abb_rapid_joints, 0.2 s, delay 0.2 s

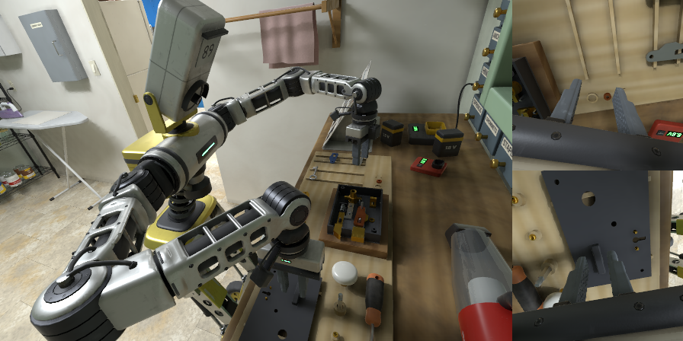R joints 105 62 -99 113 -81 92 -35, 400 -266 67, 0 0 -100, -100 8 0, 26. L joints 108 35 -102 78 -75 91 14, 521 197 101, 0 0 -100, 48 88 0, 42. Torso joints 381. Base. Camera 491 -573 539, -33 79 -52, 94 31 -14
T_ROB_R: MoveAbsJ [105.3,62.0,-98.5,113.0,-81.5,91.9,-34.8], vmax, fine, tool0;
T_ROB_R: g_MoveTo 25.8;
T_ROB_L: MoveAbsJ [107.8,34.8,-102.1,78.4,-75.5,91.3,13.7], vmax, fine, tool0;
T_ROB_L: g_MoveTo 42.1;
Set_torso [380.9];
Set_base [0.0,0.0,0.0];

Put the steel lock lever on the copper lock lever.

T_ROB_R: MoveAbsJ [105.3,62.0,-98.5,112.9,-81.5,91.9,-34.8], vmax, fine, tool0;
T_ROB_L: MoveAbsJ [104.9,45.6,-99.8,78.6,-80.3,93.0,-43.0], vmax, fine, tool0;
